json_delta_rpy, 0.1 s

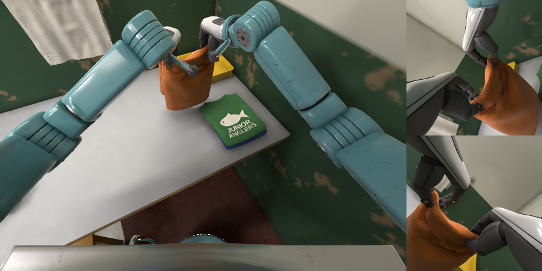R 655 -10 284, 37 18 -91, 80 44 41, 4, tips 16 37 124, 21 56 125, 4 57 125. L 604 96 282, 36 19 -91, -93 17 -33, 4, tips 16 -39 123, 21 -57 125, 4 -57 125. Base. Head 0 56. Camera 131 0 594, 56 0 -83, 0 -100 0

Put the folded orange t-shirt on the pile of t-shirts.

{"right": {"position": {"x": 5.1, "y": -9.1, "z": 0.2}, "grip": 0.00}, "left": {"position": {"x": 4.8, "y": -8.9, "z": 0.0}, "rotation": {"roll": 0.1, "pitch": 0.1, "yaw": -0.3}, "grip": 0.00}}
